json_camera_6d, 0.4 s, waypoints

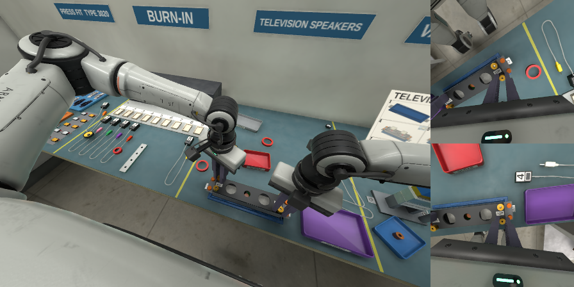R 192 191 420, 0 67 74, 83 41 -38, 16. L 16 115 489, 0 67 74, -73 -50 46, 16. Base. Camera 497, 0 -67 -74
{"right": {"position": [0.192, 0.191, 0.420], "rotation": [0.561, -0.611, 0.559, 0.828, 0.413, -0.379], "gripper": 0.016}, "left": {"position": [0.016, 0.115, 0.489], "rotation": [-0.679, 0.543, -0.495, -0.734, -0.501, 0.458], "gripper": 0.016}, "base": [0.000, 0.000, 0.000]}

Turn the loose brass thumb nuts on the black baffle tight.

{"right": {"position": [0.192, 0.191, 0.419], "rotation": [0.769, -0.472, 0.431, 0.639, 0.567, -0.520], "gripper": 0.031}, "left": {"position": [0.016, 0.115, 0.489], "rotation": [-0.859, 0.378, -0.346, -0.513, -0.632, 0.581], "gripper": 0.031}, "base": [0.000, 0.000, 0.000]}
